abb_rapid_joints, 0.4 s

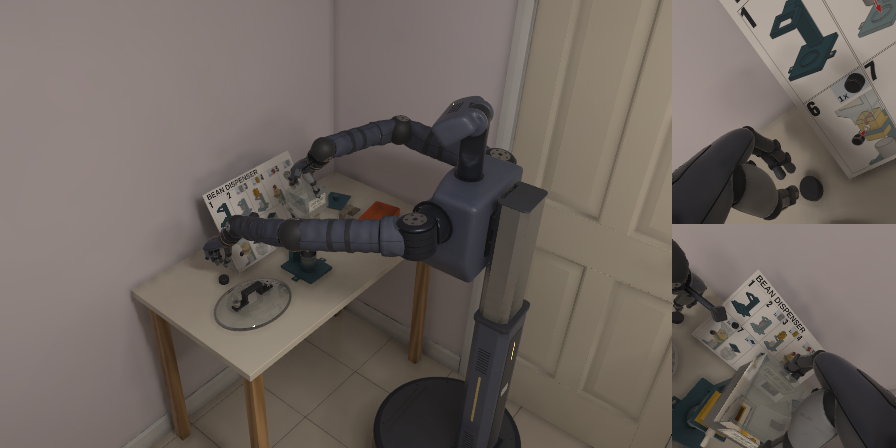R joints 98 -4 -86 75 58 -100 73, 569 88 336, -1 -22 -98, 100 -5 0, 85, tips 15 -4 124, 24 95 125, 6 96 126, -10 43 56, -22 42 51. L joints 83 28 -115 43 87 -32 30, 753 319 88, -1 1 -100, -100 -8 1, 13, tips 15 -32 125, 24 -60 125, 6 -61 125, -10 -40 66, -21 -39 60. Torso joints 730. Base. Camera -615 1427 1441, 51 -64 -57, -78 -62 0
T_ROB_R: MoveAbsJ [98.1,-4.5,-85.9,75.0,58.0,-100.2,73.5], vmax, fine, tool0;
T_ROB_R: g_MoveTo 84.6;
T_ROB_R: Set_thumb [15.5,-4.0,124.0];
T_ROB_R: Set_index [24.4,95.4,125.3];
T_ROB_R: Set_middle [6.0,95.9,125.6];
T_ROB_R: Set_ring [-9.9,42.9,56.0];
T_ROB_R: Set_little [-22.0,41.8,51.0];
T_ROB_L: MoveAbsJ [82.7,28.4,-114.9,43.0,87.5,-32.4,30.2], vmax, fine, tool0;
T_ROB_L: g_MoveTo 13.0;
T_ROB_L: Set_thumb [15.3,-32.3,124.6];
T_ROB_L: Set_index [24.2,-60.1,125.1];
T_ROB_L: Set_middle [6.5,-60.7,125.0];
T_ROB_L: Set_ring [-9.7,-40.5,65.9];
T_ROB_L: Set_little [-21.5,-38.9,59.8];
Set_torso [729.8];
Set_base [0.0,0.0,0.0];

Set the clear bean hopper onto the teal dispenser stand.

T_ROB_R: MoveAbsJ [98.5,-4.7,-86.1,74.9,58.4,-100.0,73.7], vmax, fine, tool0;
T_ROB_R: g_MoveTo 69.7;
T_ROB_R: Set_thumb [15.6,21.0,125.0];
T_ROB_R: Set_index [23.6,80.5,126.3];
T_ROB_R: Set_middle [6.1,85.0,125.1];
T_ROB_R: Set_ring [-10.0,43.1,56.0];
T_ROB_R: Set_little [-21.6,41.8,50.9];
T_ROB_L: MoveAbsJ [76.5,26.1,-109.3,34.7,94.0,-29.6,16.0], vmax, fine, tool0;
T_ROB_L: g_MoveTo 12.9;
T_ROB_L: Set_thumb [15.3,-32.5,124.6];
T_ROB_L: Set_index [24.2,-59.3,125.1];
T_ROB_L: Set_middle [6.2,-61.1,125.1];
T_ROB_L: Set_ring [-9.7,-40.4,65.6];
T_ROB_L: Set_little [-21.1,-39.4,59.5];
Set_torso [728.7];
Set_base [0.1,0.0,0.0];
